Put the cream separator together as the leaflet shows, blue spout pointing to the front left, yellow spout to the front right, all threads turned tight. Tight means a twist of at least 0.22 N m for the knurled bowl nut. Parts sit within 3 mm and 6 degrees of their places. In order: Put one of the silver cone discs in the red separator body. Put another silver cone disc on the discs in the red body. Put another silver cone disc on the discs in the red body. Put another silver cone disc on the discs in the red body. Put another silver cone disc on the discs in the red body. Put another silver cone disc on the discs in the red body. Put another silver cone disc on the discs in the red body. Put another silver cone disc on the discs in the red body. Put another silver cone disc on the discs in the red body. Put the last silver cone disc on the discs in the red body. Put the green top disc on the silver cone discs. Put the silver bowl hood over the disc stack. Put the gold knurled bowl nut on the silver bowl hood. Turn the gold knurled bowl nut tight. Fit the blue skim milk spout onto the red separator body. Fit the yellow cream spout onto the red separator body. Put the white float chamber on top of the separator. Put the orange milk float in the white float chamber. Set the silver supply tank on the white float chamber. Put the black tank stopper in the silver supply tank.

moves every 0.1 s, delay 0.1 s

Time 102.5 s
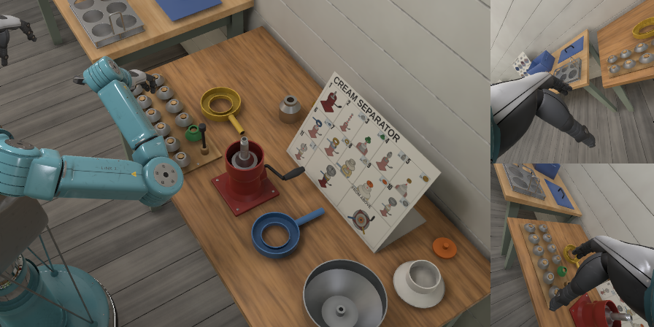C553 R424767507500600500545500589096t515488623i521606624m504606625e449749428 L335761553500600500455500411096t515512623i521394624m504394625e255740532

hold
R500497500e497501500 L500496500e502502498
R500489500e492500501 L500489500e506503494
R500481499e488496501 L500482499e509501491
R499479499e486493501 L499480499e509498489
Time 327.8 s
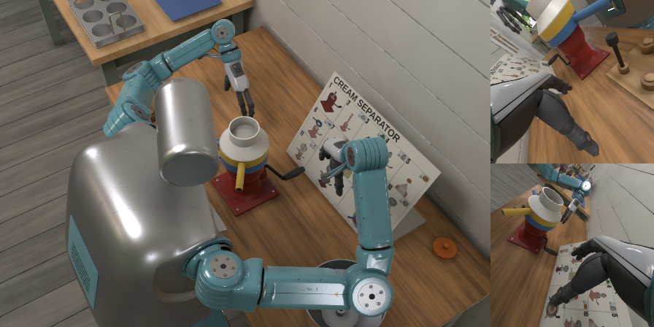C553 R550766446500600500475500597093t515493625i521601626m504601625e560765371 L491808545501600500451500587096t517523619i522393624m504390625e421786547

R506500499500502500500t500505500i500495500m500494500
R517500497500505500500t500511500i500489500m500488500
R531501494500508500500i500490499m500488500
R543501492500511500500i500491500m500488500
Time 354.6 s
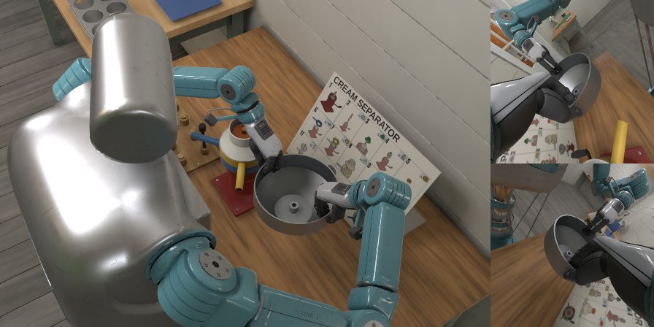C553 R541760420498600501430498571000t515541624i521554625m503554626e546727337 L506759455502600498430503571000t516461624i522449626m505449626e428734502

R479469536 L478471535
R478469535 L478470535
R478469536 L478470536
R478470537 L477472537
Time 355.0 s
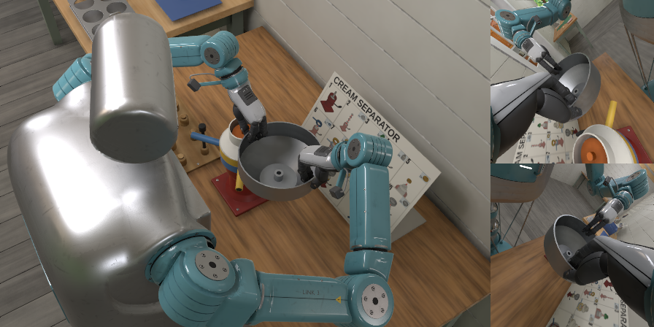C553 R531747435498600501430498571000t515541624i521554625m503554626e547723353 L497747470502600498430503571000t516461624i522449626m505449626e417723509

R477475539e497482540 L476477539
R475482541 L475483541t502485494
R474489542 L474490542
R474495542t501514495m502491496 L474495542
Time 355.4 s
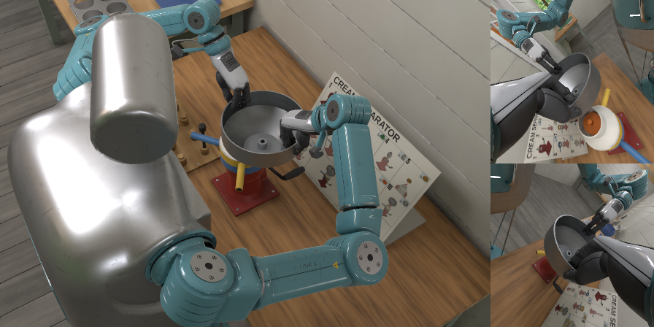C553 R521739452498600501430498571000t515541624i521554625m503554626e544716370 L487739486502600498430503571000t516461624i522449626m505449626e403712512

R477498538 L476499537
R482499529e487489526 L482500529
R489499518e493490516 L489499518
R496499508e498494506 L495499508
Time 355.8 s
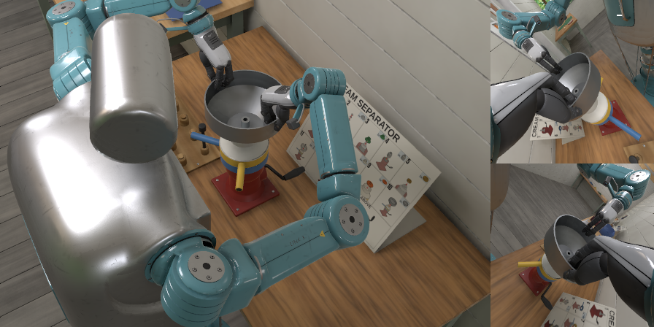C553 R513739464498600501430498571000t515540624i521553625m505554626e538712381 L479739499502600498430503571000t516461624i522449626m505449626e394704511

hold
R500499500
hold
R500503499500500499500 L500504500
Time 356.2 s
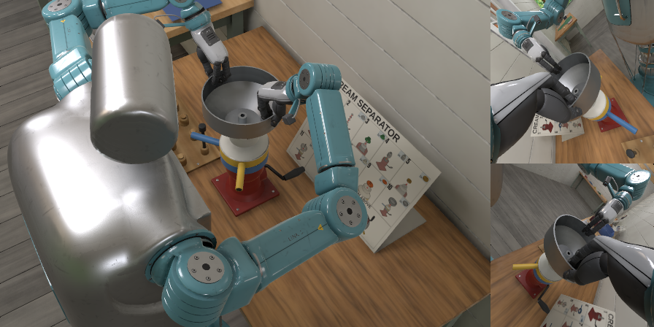C553 R513739465498600501430498571000t515540624i521553625m505554626e538712382 L479739499502600498430503571000t516461624i522449626m505449626e394703511

R501510499501500497500 L501511499501500498500
R501513499501500497500 L501514499502500497500
R501511500i500492497m500491495 L500512500
R500507500 L499507500
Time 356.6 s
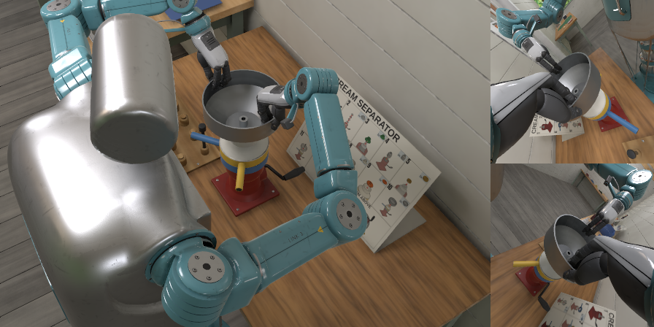C553 R513743465501600502430499571000t515540624i521553625m505553626e538714381 L479743499504600500430503571000t516461624i522449626m505449626e392703511

hold
hold
hold
Rt501508498i499496499m500495498 L500500500t501492498i499506498m500503499
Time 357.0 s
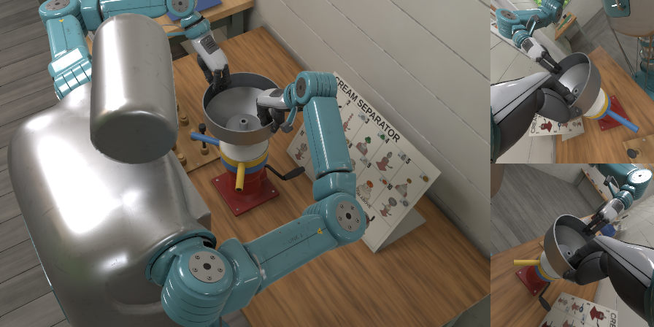C553 R513744465501600502430499571000t515540625i522554625m505554626e538715381 L479745499505600500430503571000t516462624i522449626m505448626e392703511

Rt499500500i499500500m500499500 Lt500501500i500501500m500501500
Rt500499500i500501500m500501500 Li500499500m500499500
Rt500499500i501502500m500502500 Lt500501500i500499500m500498500
Rt500498499m500502499 Lt500501500i500497500m500498500
Rt500497499i500502499m500502499 Lt500502500m500497500
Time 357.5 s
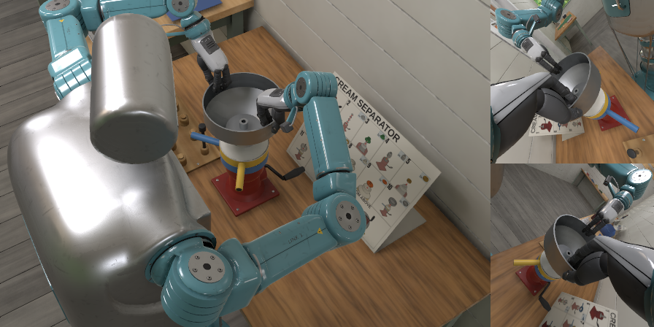C553 R513744465502600502430499571003t515538625i522556625m505556626e538715380 L479745499505600500430503571002t516464624i522446626m505446626e392703511

Rt500492500i500508500m500508499 Lt500508500i500487500m500490499
Rt500487500i499514500m500513499 Lt499514500i499484500m500488499
Ri499511500m500511500 Lt499513500i499486499m500487499
Ri499506500 Lt499507500m500491500
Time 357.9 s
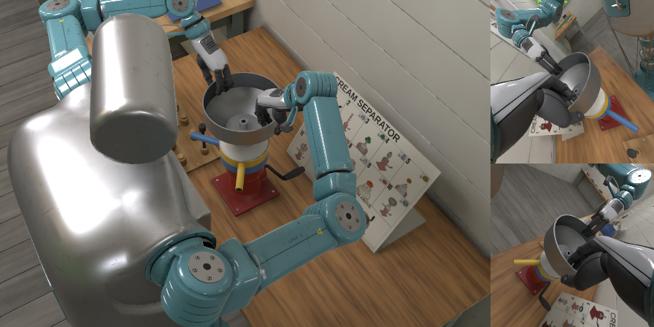C553 R513744465502600502430499571028t515526624i521569625m505569625e538715380 L479745499505600500430503571031t515477624i522430625m505432625e392703511

hold
hold
hold
hold
R500494500 L500494500
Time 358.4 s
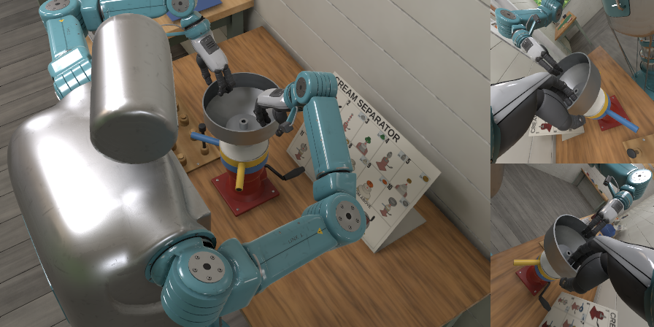C553 R513744465502600502430499571030t515524624i521569625m505569625e538715380 L479745499505600500430503571034t515478624i521429625m505429625e392703511

R500482500 L500484500
R502473496 L498476502500501500500
R506470490 L494473507500504500500
R514477478 L486482515499507501500
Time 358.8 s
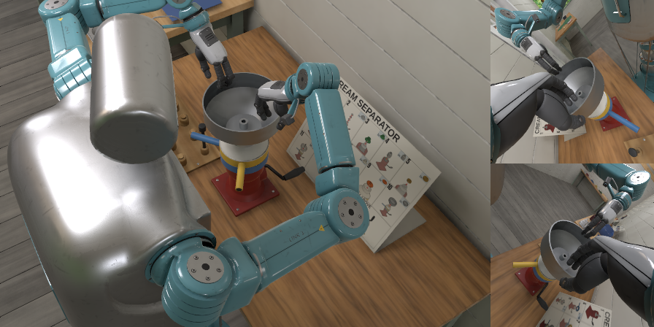C553 R514735463502600502430499571030t515524624i521569625m505570625e540710380 L478736500505600500432503573034t515478624i521429625m505429625e392701511

R523489465 L477501525499512502500
R528499455 L473519529500514502500
R530503452 L475530527500514502500
R530504451499500501500 L480535521500510502500
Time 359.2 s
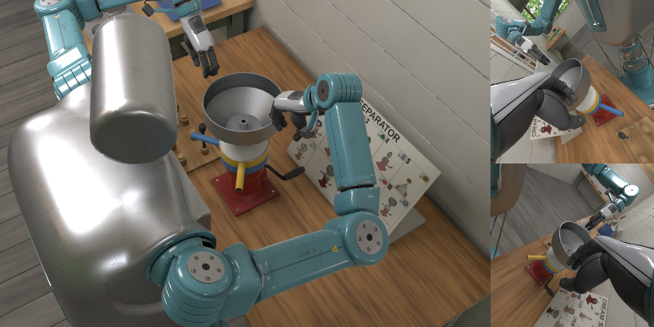C553 R525732446502600503430499572030t515524624i521569625m505570625e548713365 L468741511503600498446503584034t515478624i521429625m505429625e391699511

R530504451 L488536513500506502500
R530504451e510502453 L494535506501503501500
R530504451 L498534502
R531504451498500501500 L499535501
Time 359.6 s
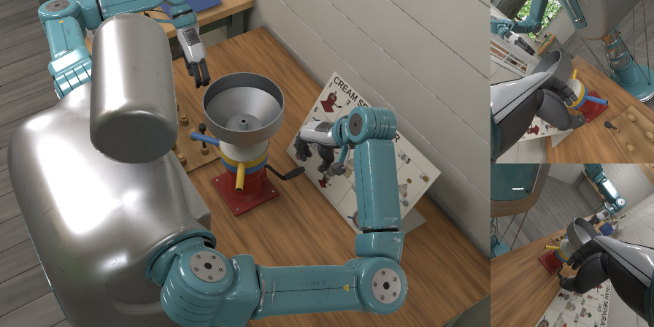C553 R539734423501600503430499572030t515524624i521569625m505570625e552715345 L464758515501600498451502587034t515478624i521429625m505429625e391705510

R530504451 L500535500
R530503452 L500535500
R530503452 L500534500
R530504452 L500534500
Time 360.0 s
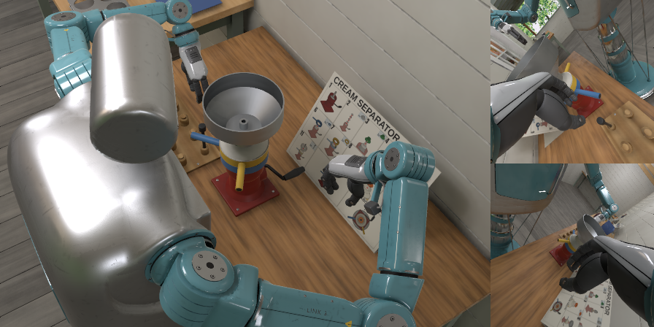C553 R551735405500600502430499572030t515524624i521569625m505570625e551714327 L464771515501600498451502587034t515478624i521429625m505429625e393713508

R529504453498500500500 L500534500
R525503460 L500535500
R518502471 L500534500
R511501482 L500531500
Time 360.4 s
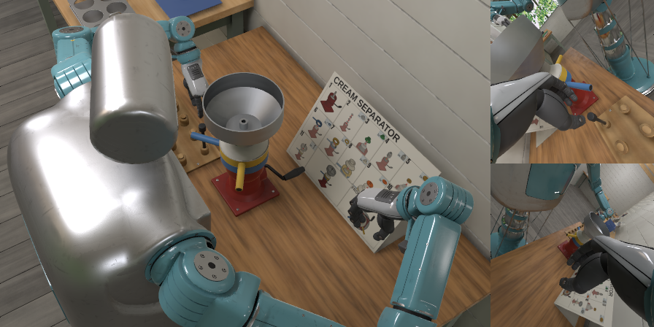C553 R561736388500600500430500572030t515524624i521569625m505570625e549713315 L464785515501600498451502587034t515478624i521429625m505429625e396721506

L500526500
L500518500
L500508500
R500500500
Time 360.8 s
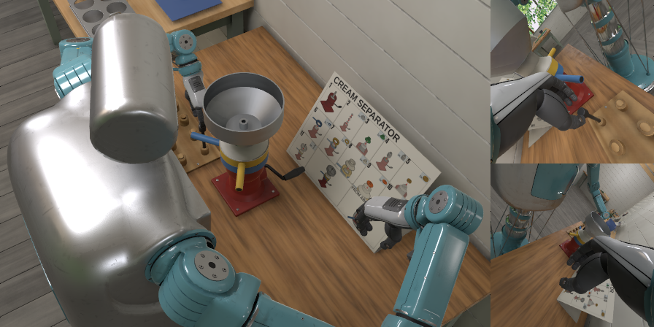C553 R562736386500600500430500572030t515524624i521569625m505570625e549712314 L464793515501600498451502587034t515478624i521429625m505429625e397726504

hold
hold
L500510500500501500500
L501519499
L501520498
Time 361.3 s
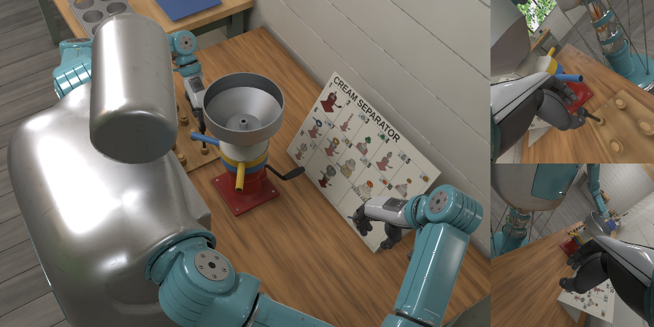C553 R562736386501600500430501572030t515524624i521569625m505570625e549712314 L464797515501600498451502587034t515478624i521429625m505429625e399728503

L500515499
L500508500
L500503500
hold
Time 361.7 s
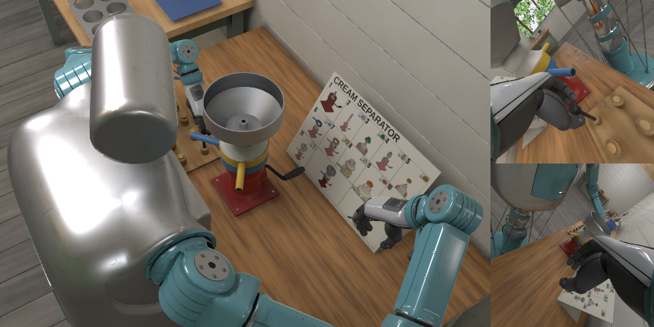C553 R562736386501600500430501572030t515524624i521569625m505570625e549712314 L464801515501600498451502587034t515478624i521429625m505429625e400730502

hold
Lt500496500i500502500m500502500
Lt500494500i500508500m500508500
Lt500494500i500510500m500510500
Lt500495500i500504500m500505500
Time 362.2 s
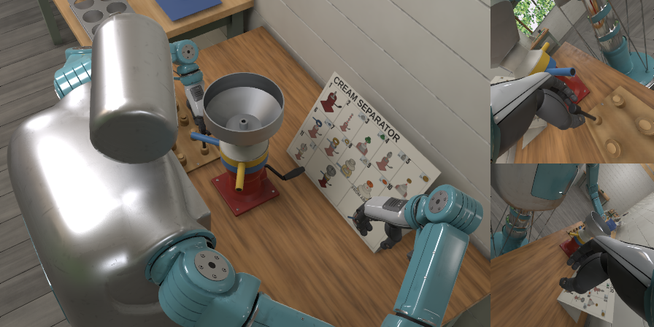C553 R562736386501600500430501572030t515524624i521569625m505570625e549712314 L464801514501600499451502587022t515473625i522435625m505436625e400730502

Lt500495500i500504500m500503500
Lt500496500
Lt500498499
Lm500502499
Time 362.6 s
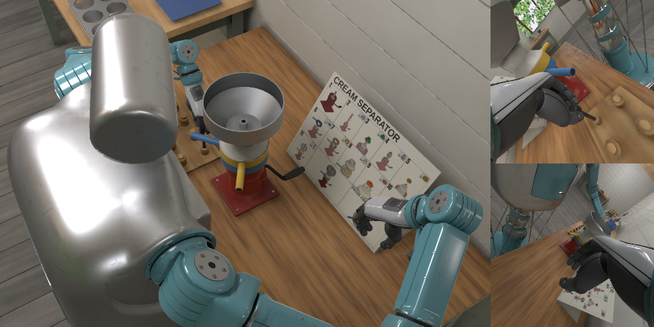C553 R562736386501600500430500572030t515524624i521569625m505570625e549712314 L464801514501600499451502587017t515470625i522439625m505437626e400730502

L500498500t500496499i499503499m500504499
L500488500
L500477500e493485507
L500469501
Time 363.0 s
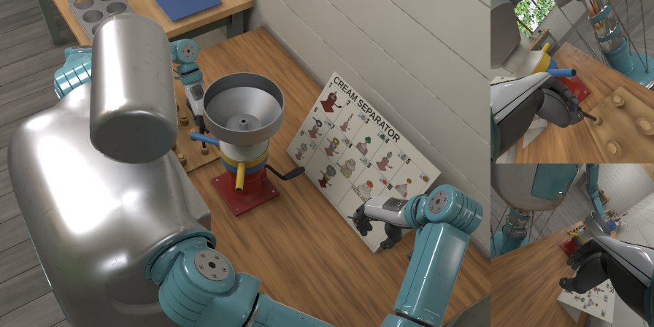C553 R562736386500600500430500572030t515524624i521569625m505570625e549712314 L464798514501600499451502587016t515470624i521440625m504439626e398727504

L500465500
L500463500
L500463500
L500463500
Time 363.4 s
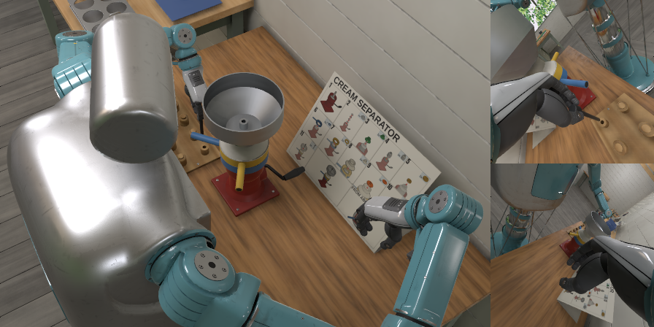C553 R562736386500600500430500572030t515524624i521569625m505570625e549712314 L465783515501600499451501587016t515470624i521440625m504439626e395718507

L500463500
L500464500
L500464500
L500463500
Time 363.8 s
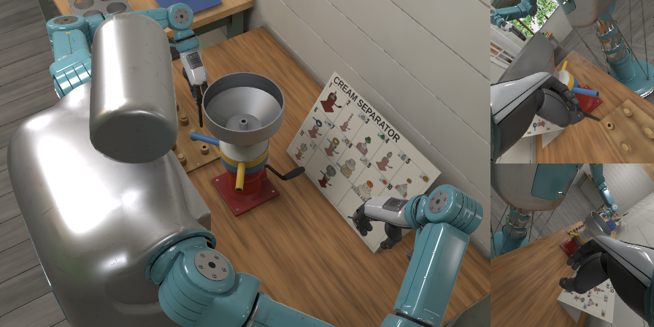C553 R562736386500600500430500572030t515524624i521569625m505570625e549712314 L464767514501600499452502587016t515470624i521440625m504439626e392710509

L500463500
L501463500
L503463500
L509461500
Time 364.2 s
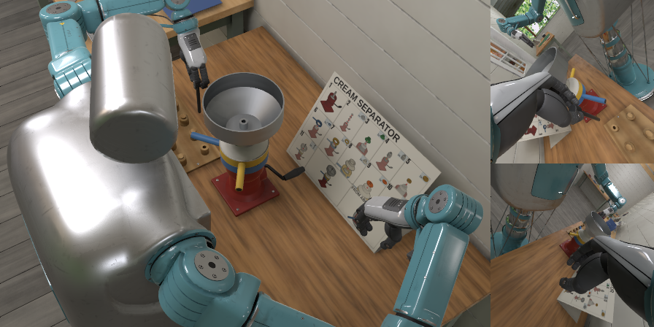C553 R562736386501600500430501572030t515524624i521569625m505570625e549712314 L465750514501600499451502587016t515470624i521440625m504439626e392704510

L515459500
L522456499
L526453498
L527452496e542499510
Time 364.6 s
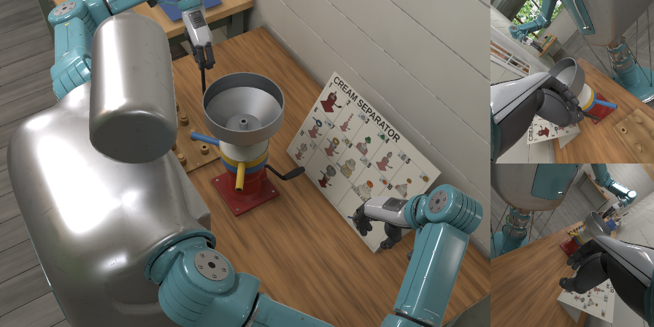C553 R562736386501600500430501572030t515524624i521569625m505570625e549712314 L472734514501600499451502587016t515470624i521440625m504439626e404708513

L527451493e538485510
L528452489e534478508
R500500500 L529456483e535477506
L531468473t499496499i500501500m500503499
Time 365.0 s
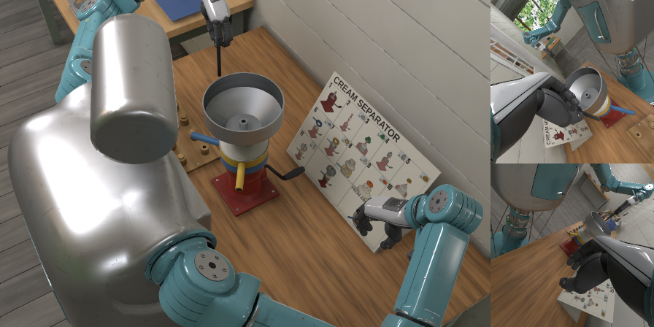C553 R562736386501600500430501572030t515524624i521569625m505570625e549713314 L483713511501600498452502587016t515470624i521440625m504439626e419700516

L530480462
L523489453
L515494451
L507503458
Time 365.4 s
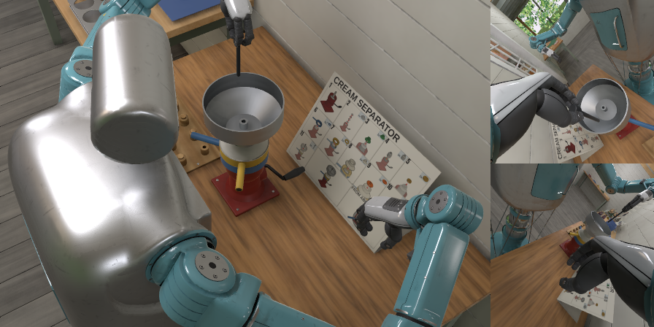C553 R562737386500600500430501572030t515524624i521569625m505570625e549713314 L494706494501600499451501587016t515470624i521440625m504439626e430700516

L502513469
L500522483
L500526493499500500500
L500525498
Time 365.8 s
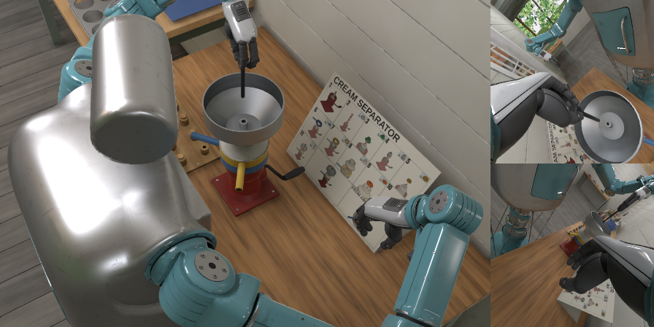C553 R562736386501600500430500572030t515524624i521569625m505570625e549713314 L496713482501600499451501587016t515470624i521440625m504439626e429704515

L499521500
L499513501
hold
hold
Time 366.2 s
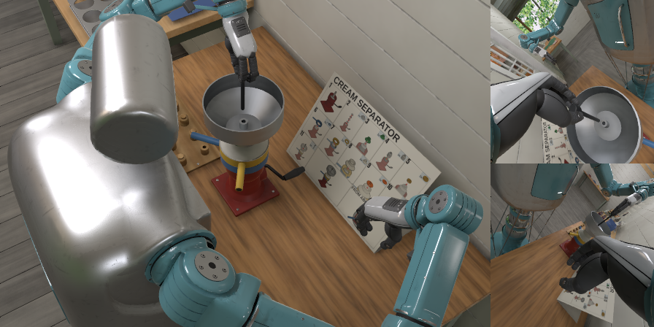C553 R562736386501600500430500572030t515524624i521569625m505570625e549713314 L495719482501600498451502587016t515470624i521440625m504439626e426707515

hold
L501510499
L501520498501500499500
L500524499
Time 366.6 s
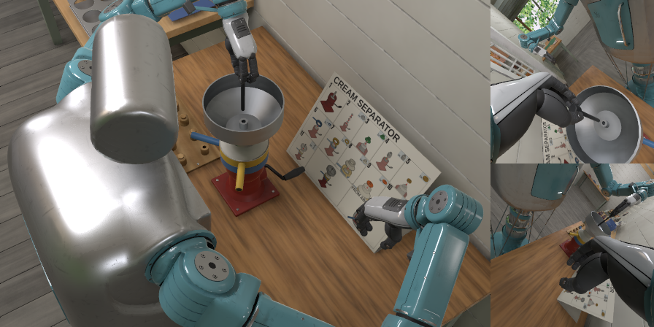C553 R562737386500600500430500572030t515524624i521569625m505570625e549713314 L496723482501600499451502587016t515470624i521440625m504439626e425708515

L499521500500500499500
L500517500e492503499
L500511500
L500505500
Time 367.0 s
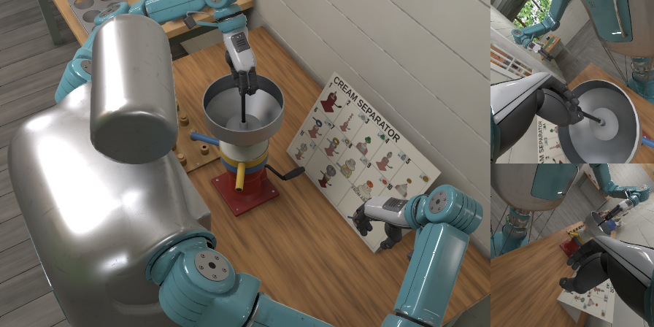C553 R562736386501600500430500572030t515524624i521569625m505570625e549712314 L496730482502600499452502587016t515470624i521440625m504439626e422710514

hold
L500500500
hold
L500501500
L500505500
L500509500
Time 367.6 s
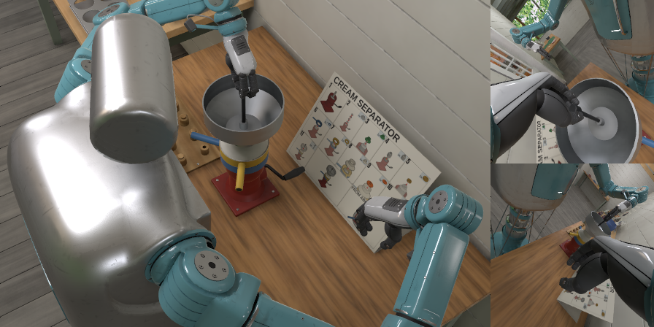C553 R562736386500600500430500572030t515524624i521569625m505570625e549712314 L496732482502600499452502587016t515470624i521440625m504439626e421711514

L500509500
L500508500
L500505500
hold
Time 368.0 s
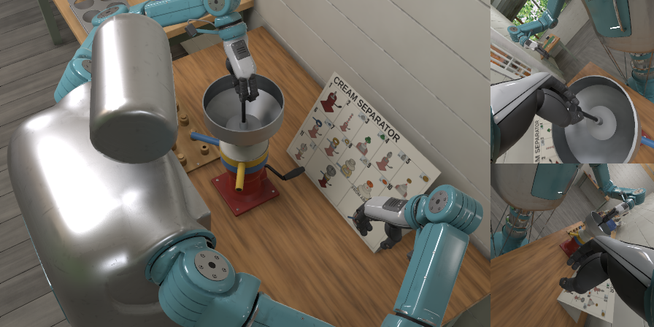C553 R562736386501600500430500572030t515524624i521569625m505570625e549712314 L496735482502600499452502587016t515470624i521440625m504439626e420712514

hold
Lt499497499
Lt500499500i500501500m500501500
Lt500501500i500499500m500499500
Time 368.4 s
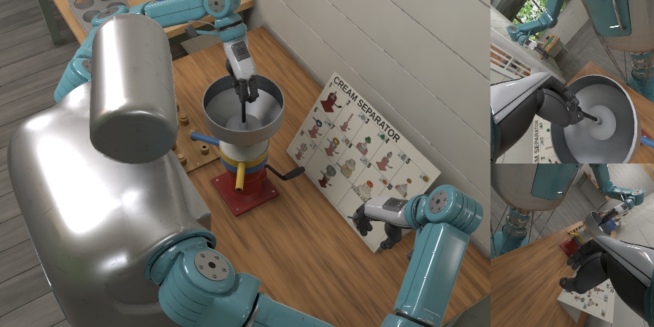C553 R562736386501600500430500572030t515524624i521569625m505570625e549712314 L496735482502600499452502587016t515470624i521440625m504438626e420712514

Lt500501500i500498500m500498500
Lt500502500i500497500m500498500
Lt500502500i500497500m500497500
Lt500505500i500493500m500494500
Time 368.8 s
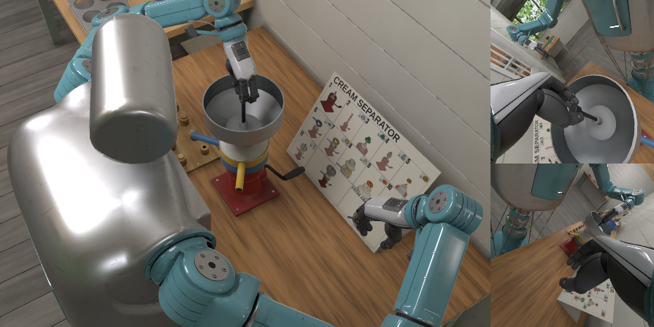C553 R562736386501600500430500572030t515524624i521569625m505570625e549712314 L496735482502600499452502587022t515473625i521437625m504435626e420712514

Lt500506500i500492500m500492500
hold
Lm500497499
hold
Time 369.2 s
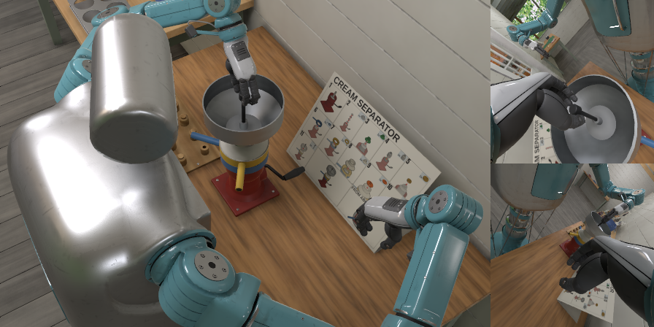C553 R562736386501600500430501572030t515524624i521569625m505570625e549712314 L496735482502600499452502587034t514478625i521429625m504428625e420712514

Li500499500
L500498500
L500489500
L499479502500499500500
L495476511500497500500
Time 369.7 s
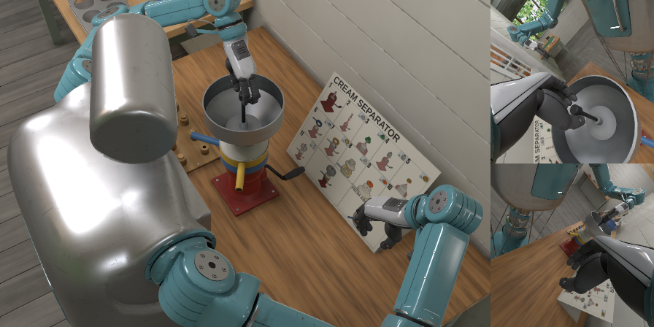C553 R562736386500600500430501572030t515524624i521569625m505570625e549712314 L496732482502600499451502587035t514478625i521429625m504428625e421710514

L490478523500495500500
L484487536500493500500
L480497545500491501500
L478502548500490501500
